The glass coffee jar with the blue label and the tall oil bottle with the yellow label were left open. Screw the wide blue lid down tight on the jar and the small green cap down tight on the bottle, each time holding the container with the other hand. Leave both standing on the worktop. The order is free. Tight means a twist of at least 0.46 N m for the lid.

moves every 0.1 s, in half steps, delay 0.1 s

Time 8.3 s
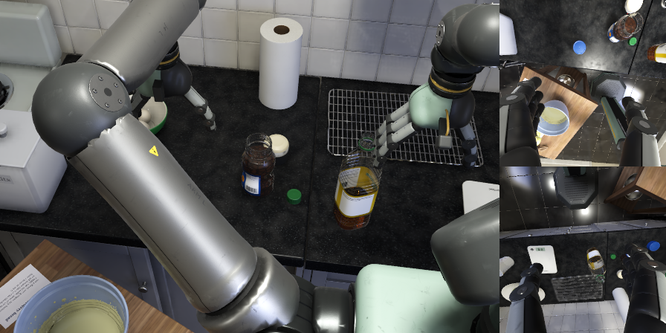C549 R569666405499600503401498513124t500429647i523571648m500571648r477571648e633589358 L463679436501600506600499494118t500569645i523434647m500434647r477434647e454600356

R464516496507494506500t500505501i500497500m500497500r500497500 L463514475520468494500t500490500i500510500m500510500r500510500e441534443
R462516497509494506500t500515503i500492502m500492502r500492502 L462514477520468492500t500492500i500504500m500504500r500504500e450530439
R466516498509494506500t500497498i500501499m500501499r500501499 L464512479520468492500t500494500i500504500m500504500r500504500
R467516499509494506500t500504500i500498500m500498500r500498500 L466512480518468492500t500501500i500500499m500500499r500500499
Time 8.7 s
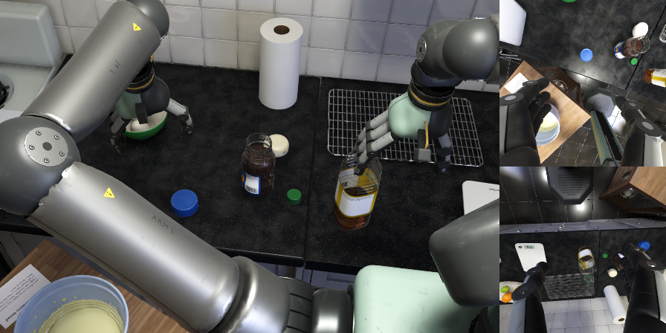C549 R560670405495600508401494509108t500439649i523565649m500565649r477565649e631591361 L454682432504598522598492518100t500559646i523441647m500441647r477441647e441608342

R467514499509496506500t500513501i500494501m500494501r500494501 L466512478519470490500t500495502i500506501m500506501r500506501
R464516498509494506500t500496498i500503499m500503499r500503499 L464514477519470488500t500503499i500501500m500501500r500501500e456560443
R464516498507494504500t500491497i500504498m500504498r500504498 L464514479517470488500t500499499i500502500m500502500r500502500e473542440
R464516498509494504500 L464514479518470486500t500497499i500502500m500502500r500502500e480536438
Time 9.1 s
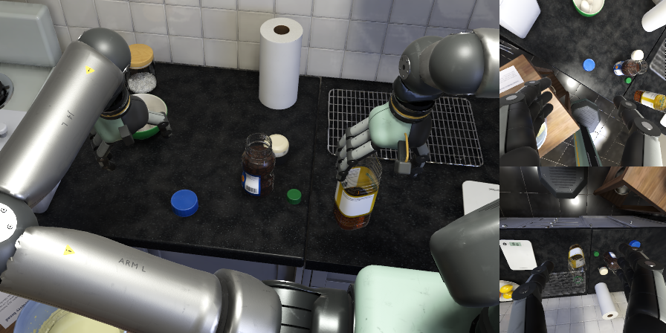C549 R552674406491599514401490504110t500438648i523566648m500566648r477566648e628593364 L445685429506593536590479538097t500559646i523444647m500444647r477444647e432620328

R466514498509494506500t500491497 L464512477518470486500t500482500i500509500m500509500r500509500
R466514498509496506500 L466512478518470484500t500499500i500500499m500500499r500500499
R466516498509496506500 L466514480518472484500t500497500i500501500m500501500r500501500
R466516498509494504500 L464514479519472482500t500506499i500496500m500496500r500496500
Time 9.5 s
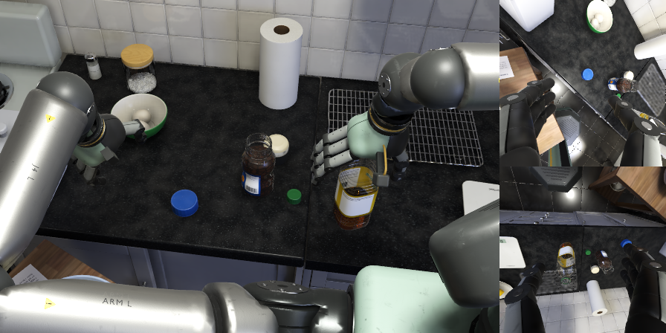C549 R543677406487597520401486500121t500430645i523569647m500569647r477569647e624595366 L437689425508586550576463553087t500553646i523448646m500448646r477448646e429628314

R465516500509494504500 L464514479517472479500
R464514498509494504500e472506504 L464514479517474479500i500498500m500498500r500498500
R466516498509494504500e473504502 L468514480515474479500
R467518501509496504500e472506504 L473514483514474476500
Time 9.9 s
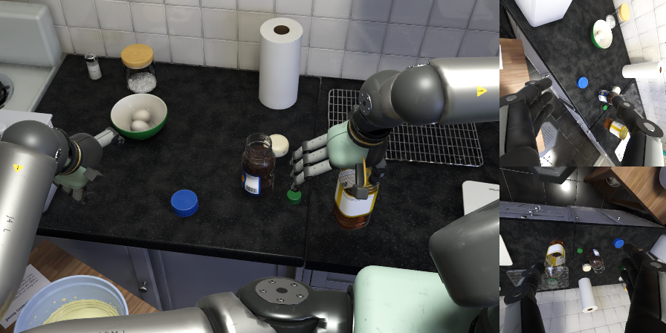C549 R535681407483595526401484494121t500430645i523569646m500569646r477569646e619596367 L429692422510578562557445561093t500556645i523446647m500446647r477446647e430635301

R467520503511494507500 L474516488510474474500
R468520505511494507500 L478520491508474475500
R470522505511494505500 L483520494506472475500
R473524508513494505500 L489520495504472474500
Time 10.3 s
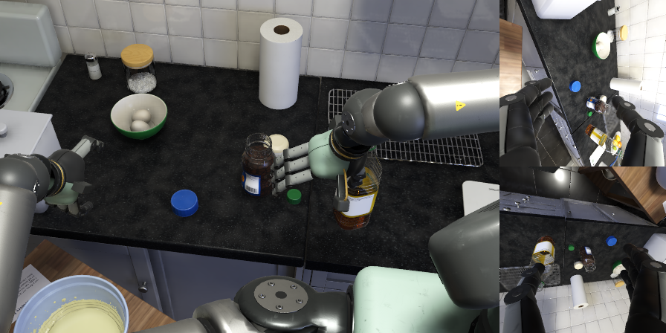C549 R527686408479592532402481489121t500430645i523569646m500569646r477569646e614598369 L424697420511572569531432566093t500556645i523445647m500445647r477445647e430640295

R475524509513494505500 L492520498502472476500
R479526510513494505500 L498520501500472475500
R483526512513492505500 L503522505496472474500
R486526515513492505500 L506522510493472476500
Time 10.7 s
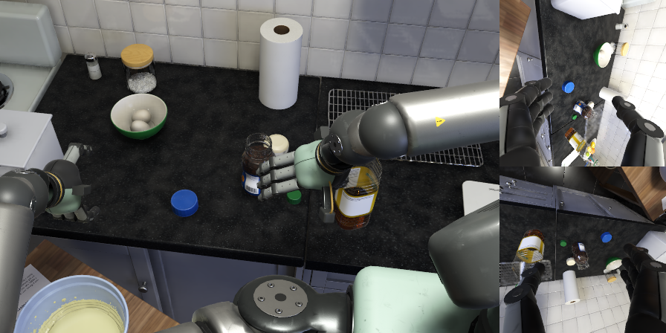C549 R522692411474588540404479482121t500430645i523569646m500569646r477569646e610601371 L422702421510570571502429570093t500556645i523445647m500445647r477445647e429644295

R490528516511494505500 L511524513491474475500
R492530517513494505500e484514509 L515524516489474477500
R494528519513494505500e486512507 L517524516487472476500
R497528520513494505500 L519524517487472478500
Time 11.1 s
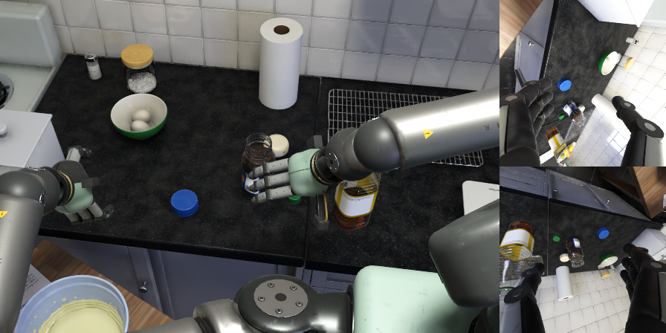C549 R519698416469583547405478476121t500430645i523569646m500569646r477569646e608604373 L425708425509574567475437573093t500556645i523445647m500445647r477445647e427646301

R499530520514494503500 L522524520485474478500
R501530521514494503500 L526522520484474480500
R503530521513494505500 L526524522484472482500
R503530521513494505500 L526524522484470482500
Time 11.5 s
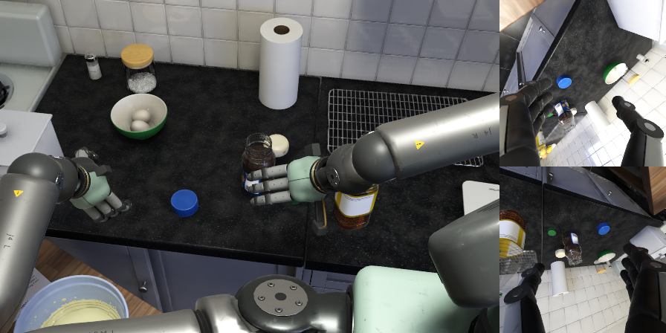C549 R519705421465577553407479469121t500430645i523569646m500569646r477569646e607608377 L429713430509580559451452572093t500556645i523445647m500445647r477445647e424648312

R505530524514494503500 L526524520483470484500
R503530523514494503500 L524522520483470486500
R503530521514496503500e502538527 L524522520483470484500
R503530521514496503500e510552535 L526524520485468484500
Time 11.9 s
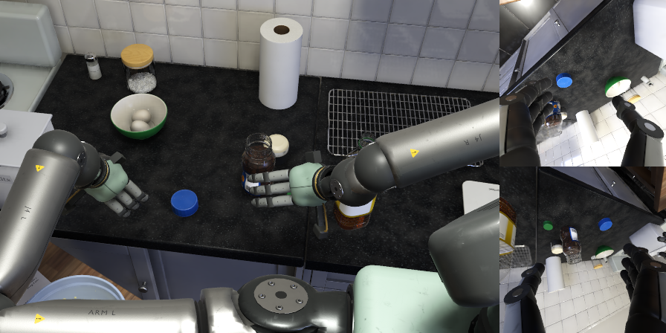C549 R519712427461571559409480463121t500430645i523569646m500569646r477569646e606614381 L435719435507586550429469564093t500556645i523445647m500445647r477445647e422652324

R503528523514494503500e514556536 L526524522485468486500
R505528524516494504500e515554534 L526522522484468488500
R505528522516496504500e515556532 L526524520484468488500
R504528519514496503500e516562530 L524524520486468489500
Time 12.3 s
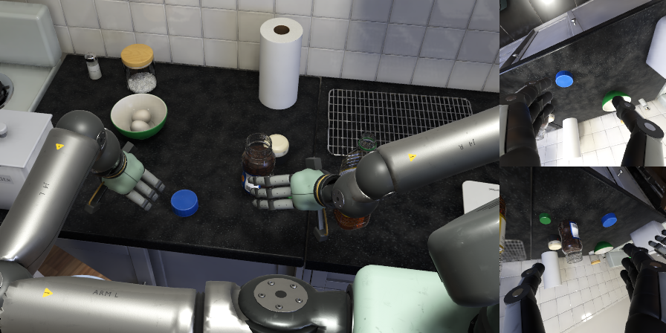C549 R520719433457563564411483458121t500430645i523569646m500569646r477569646e610626389 L440725440505591541413484547093t500556645i523445647m500445647r477445647e422657338

R502528519514496503500e518560527 L524522520486468489500
R503528521514496503500e512548519 L524522520486468491500
R503528521514496503500e509542514 L524524522486466491500
R501528521514496503500e511548515 L526522522486466491500
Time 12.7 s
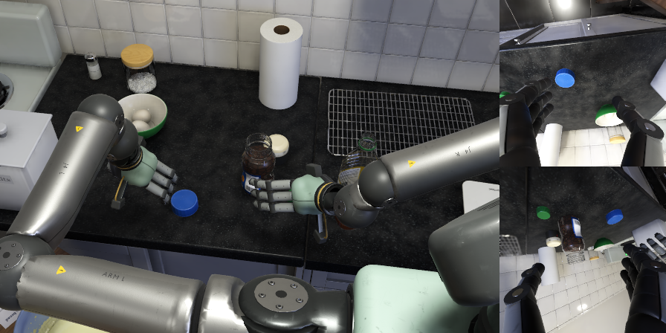C549 R520726438454556569413486454121t500430645i523569646m500569646r477569646e614637393 L445731445504595532403496524093t500556645i523445647m500445647r477445647e425663351

R503520515512496503500e511540513 L519516515489476493500
hold
L503498497500498500500
hold
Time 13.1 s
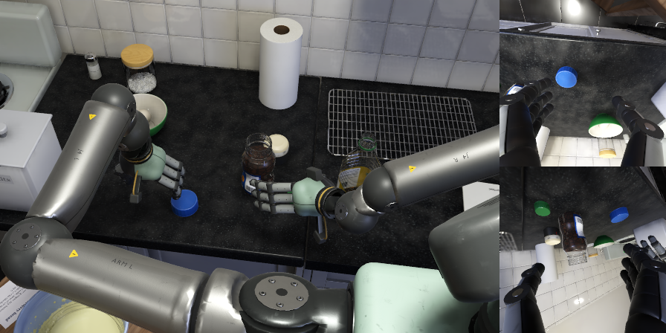C549 R520728441452552571414487451121t500430645i523569646m500569646r477569646e616642395 L447734447503596528401500514093t500556645i523445647m500445647r477445647e427665356

hold
hold
hold
L505496497
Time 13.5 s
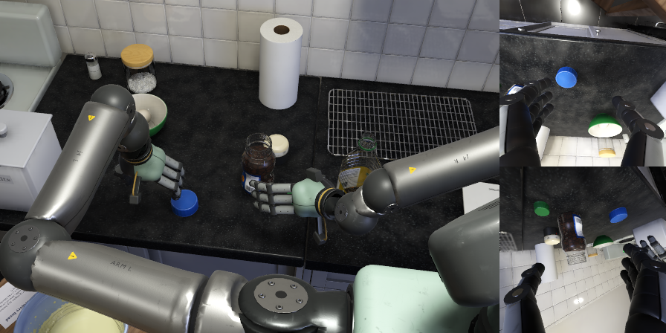C549 R520728441452552571414487451121t500430645i523569646m500569646r477569646e616641395 L447734447503596528401500514093t500556645i523445647m500445647r477445647e427665357

hold
hold
hold
hold
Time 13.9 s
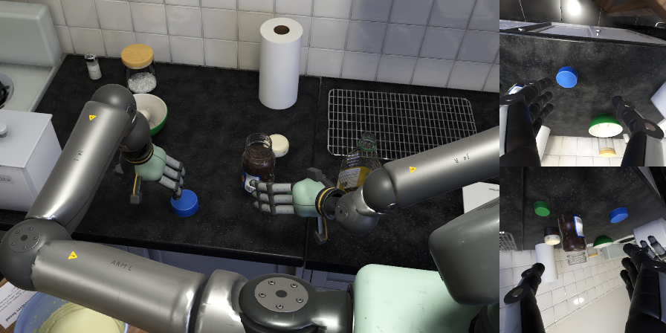C549 R520728441452552571414487451121t500430645i523569646m500569646r477569646e616641395 L447734447503596528401500514093t500556645i523445647m500445647r477445647e427665356

R503510507506498501500e505522505 L510508509493486496500
R502522517512496503500e510542511 L520520519487470493500e521514558
R505530524514496503500e510550511 L527524525485464494500e529508562
R505528524514496503500e504546507 L526522522487466495500e530500558
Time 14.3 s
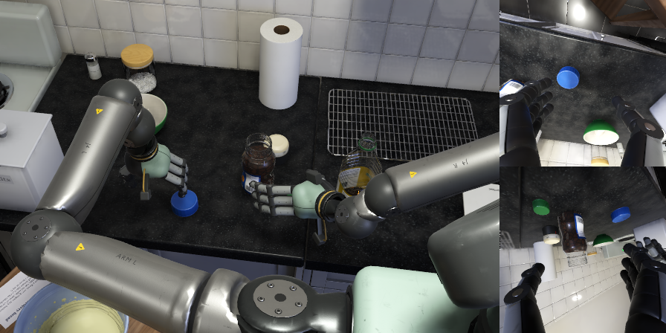C549 R520732444450547573415489449121t500430645i523569646m500569646r477569646e618648396 L451737450503598521400504496093t500556645i523445647m500445647r477445647e430667365

R504528519516496502500e499544506 L526524520487464495500e531496561
R502526517516498502500e495542503 L523522518486464497500e534490555
R500526516516498504500e493542503 L523522518488464499500e537494562
R501526521514496503500e491542502 L522522521488464499500e540496557
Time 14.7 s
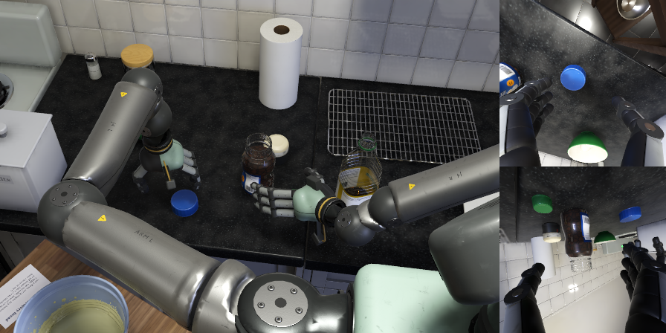C549 R520739449449538577416494447121t500430645i523569646m500569646r477569646e617657397 L456743455501599511405505468093t500556645i523445647m500445647r477445647e437665377

R503526521514496501500e490542500 L524524520486466499500e545494562
R503528521514498501500e487546501 L526524520487466501500e551490561
R504522517512498503500e486538499 L521518517491472502500e542490549
R504514511510498502500e490530498 L516512512494478501500e534492539
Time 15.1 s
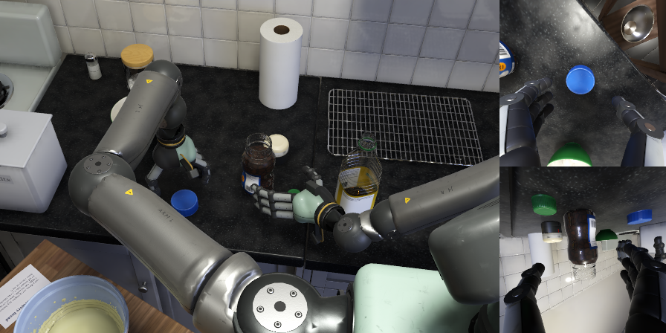C549 R521745454447530579417499445121t500430645i523569646m500569646r477569646e616665397 L460749460500600502416501446093t500556645i523445647m500445647r477445647e447663388

R501504502e494520501 L508504502496488501500
R501500496502500500500
hold
hold
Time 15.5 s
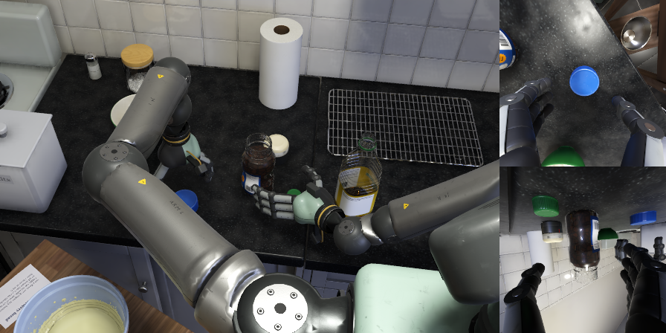C549 R521746455446528580417500444121t500430645i523569646m500569646r477569646e615667397 L461749461500600500419499441093t500556645i523445647m500445647r477445647e449662390

hold
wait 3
R503496497
hold
hold
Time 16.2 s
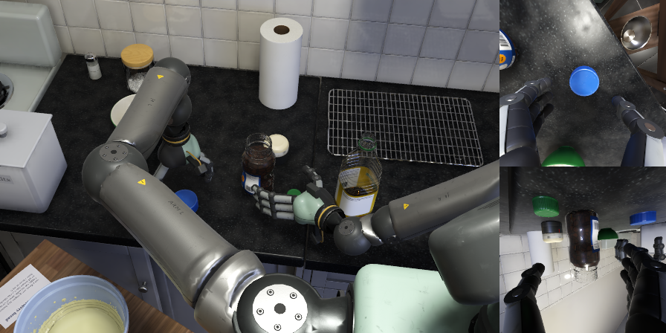C549 R521746455446528580417500444121t500430645i523569646m500569646r477569646e615667397 L461750461500600500419499442093t500556645i523445647m500445647r477445647e449662390

hold
R491500514t500505500i500496500m500496500r500496500e502526499 L503514495t500495500i500503500m500503500r500503500
R480504532t500506500i500495500m500495500r500495500e501544496 L504530493i500505500m500505500r500505500e506502508
R473510545i500495500m500495500r500495500e494558492 L502542490t500498500i500499500m500499500r500499500e505500505
R467510552t500503500i500495500m500495500r500495500e487566487 L504546493t500492500i500503500m500503500r500503500e505506505
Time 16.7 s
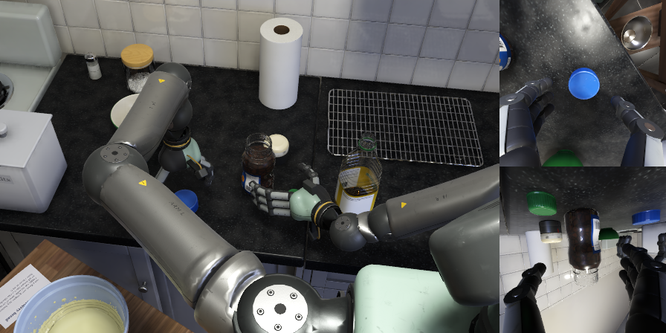C549 R518747460446528580417500444113t500434645i523565647m500565647r477565647e615675396 L461754460499600500419499442087t500553645i523448647m500448647r477448647e449663391

R468512550t500502500i500495500m500495500r500495500e481570483 L502544492t500502500i500501500m500501500r500501500e508514508
R472512543t500502500e476564480 L501534494t500501500i500501500m500501500r500501500e508514508
R478508534t500502500e476554480 L503526497t500491500i500506500m500506500r500506500
R484506525e477542482 L503518497t500501500i500501500m500501500r500501500
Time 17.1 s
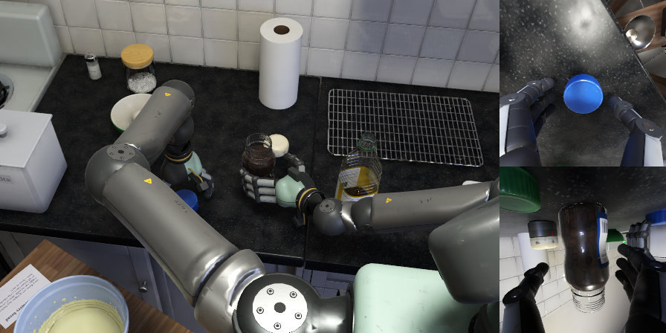C549 R510750471446528580417500444105t500437645i523560647m500560647r477560647e611688392 L461764459500600500419499442086t500552645i523449647m500449647r477449647e450665391

R493502511t500504501i500496501m500496501r500496501 Lt500495500i500503500m500503500r500503500
R500500500t500500499i500499500m500499500r500499500 L501500496t500504500i500499500m500499500r500499500
Rt500501500i500499500m500499500r500499500
Ri500501500m500501500r500501500
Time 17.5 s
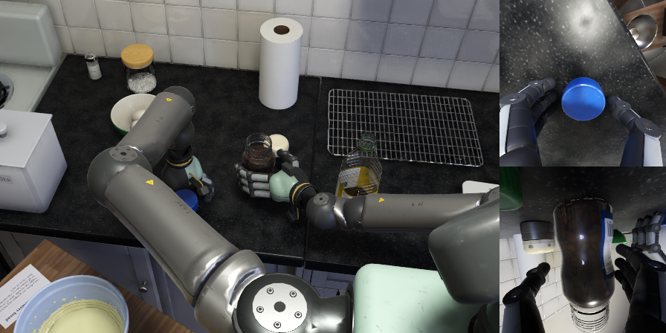C549 R509751474446528580417500444102t500438645i523558647m500558647r477558647e610690391 L461766459500600500419499442082t500551645i523451647m500451647r477451647e450666391

Lt500501500
Rt500501500i500501500m500501500r500501500
hold
R501496496 L501496496
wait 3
Rt500504500i500497500m500497500r500497500 L503498497t500496500i500503500m500503500r500503500
Rt500505500i500496500m500496500r500496500 Lt500495500i500505500m500505500r500505500
Ri500496500m500496500r500496500
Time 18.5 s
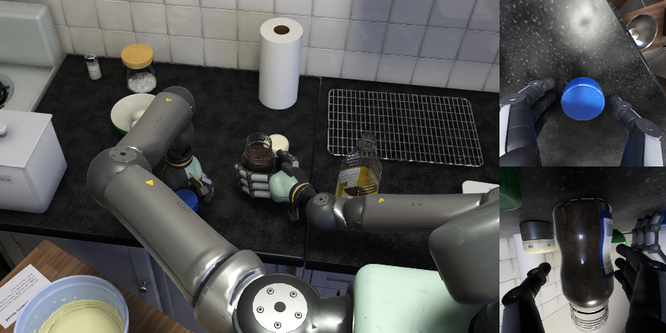C549 R509751474446528580417500444097t500442645i523557647m500557647r477557647e610690391 L461766459500600500419499442079t500549645i523453647m500453647r477453647e450666391

Rt500503500i500496500m500496500r500496500 Li500505500m500505500r500505500
Rt500502500i500496500m500496500r500496500 Lt500498500i500505500m500505500r500505500
Rt500502500i500496500m500496500r500496500 Li500505500m500505500r500505500
Rt500503500i500496500m500496500r500496500 Lt500498500i500505500m500505500r500505500
Rt500503500i500495500m500495500r500495500 Lt500497500i500505500m500505500r500505500
Rt500504500i500495500r500495500 Lt500496500i500505500m500505500r500505500
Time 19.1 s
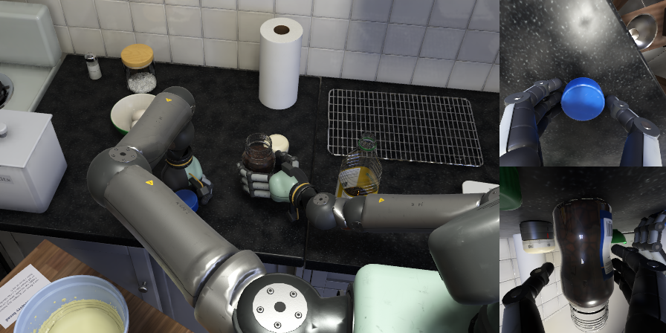C549 R509751474446528580417500444088t500446645i523550647m500551647r477550647e610690391 L461766459500600500419499442067t500545645i523461647m500461647r477461647e450666391

Rt500504500i500495500m500501500r500495500 Lt500496500i500505500m500505500r500505500
Rt500504500i500495500m500501500r500501500 Lt500495500i500505500m500505500r500505500
Rt500504500i500495500 Lt500500499i500505500m500501500r500505500
Rt500504500i500500499 Lt500501500i500505500r500505500
Rt500504500i500501500 Li500505500r500505500
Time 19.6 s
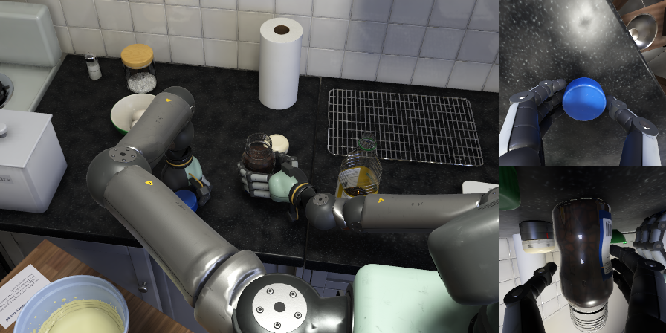C549 R508751473446528580417500444082t500451645i523547646m500551647r477550647e610690391 L461766459500600500419500442063t500544645i523468647m500463647r477468647e450666391

Li500505500r500505500
Rt500503500i500499500 Li500505500r500505500
Ri500499500 Li500505500r500500499
Rt500502500 Li500505500r500499500
Li500501500r500501500
Lt500486498i500506498m500507499r500508499
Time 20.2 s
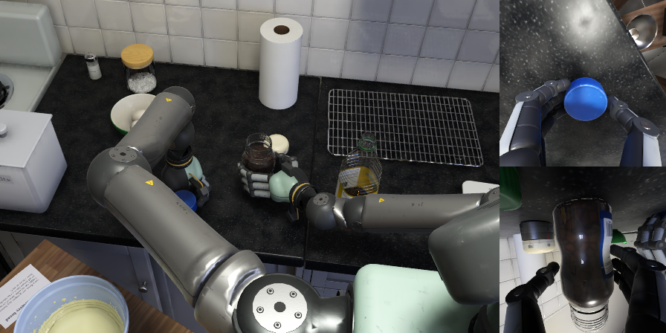C549 R509751474446528580417500444080t500454645i523547646m500551647r477551647e610690391 L461766459500600500419500442064t500545645i523474647m500464647r477470647e450666391

Lt500472495i500513496m500514498r500515497
Rt500499500i500498500m500498500r500498500 Lt500462490i500519494m500519496r500520495
Rt500511499i500492500m500492500r500492500 Lr500519494
Rt500525496i500485499m500485500r500485500 Lt500463489i500521493m500520495r500521493
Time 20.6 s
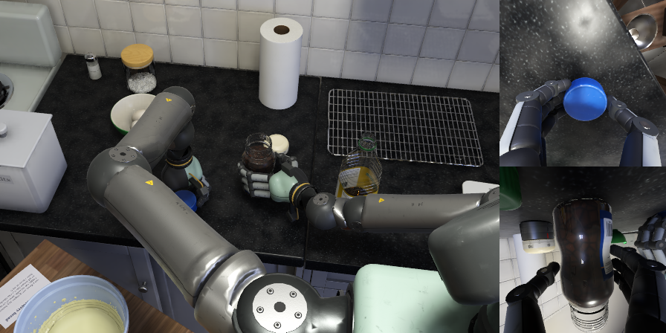C549 R509751474446528580417500444079t500454645i523547646m500551647r477550647e610690391 L461766459500600500419499442058t500542645i523474647m500466646r477472647e450666391

Rt500534492i500480498m500480499r500480499
Ri500481498 Lr500521494
Rt500535490i500476497m500477497r500477497 L503488497
Rm500476497 L503474497
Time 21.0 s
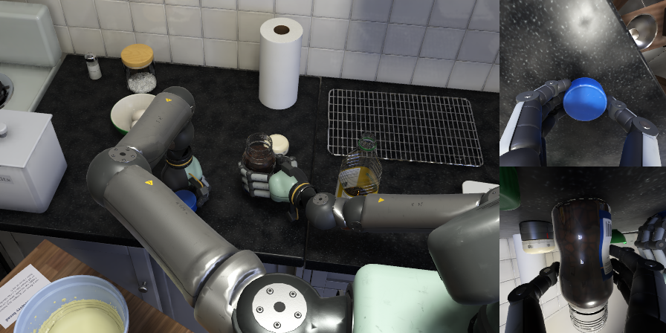C549 R508751474446528580417500444071t500459645i523544646m500548647r477547647e610690391 L461766459500600500419499442058t500542645i523474646m500466646r477472646e450666391

L504454499500498500500
Rm500477498e492504498 L510436502500494500500e505462505
L522424509500488500500e515446514
L537418517500478500500e526446520
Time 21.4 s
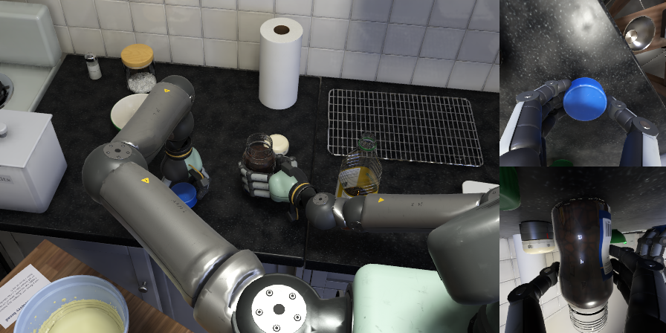C549 R508751474446528580417500444070t500459644i523544646m500547647r477546647e610690391 L462755460500600500421500439058t500542645i523474646m500466646r477472647e450658391

L546416523500470500500e539444527
L547416525500466500500e545446529
L549416526500466500500e549446528
L550418524500468500500e555448529
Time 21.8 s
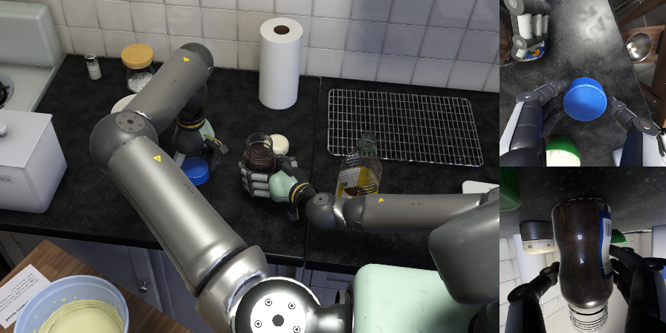C549 R509751474446528580417500444070t500459644i523544646m500547647r477546647e610690391 L472737466500600500437500423058t500542645i523474646m500466646r477472647e457645396

L554420525500468502500e561452529
L562428523500466502500e564460527
L574438519500466500500e568460526
L583450515500468500500e570464525
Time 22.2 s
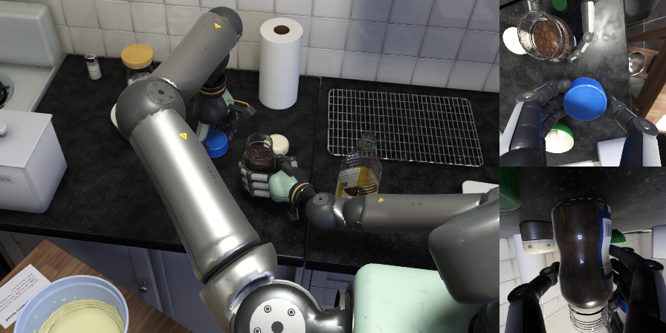C549 R508751474446528580417500444070t500459644i523544646m500547647r477546647e610690391 L485721471500600500458500409058t500542645i523474646m500466646r477472647e470634400

L577462514500472500500e566478524
L566470509500476500500e555488519
L542482504500472500500e539492511
L518492500500458500500e521498505
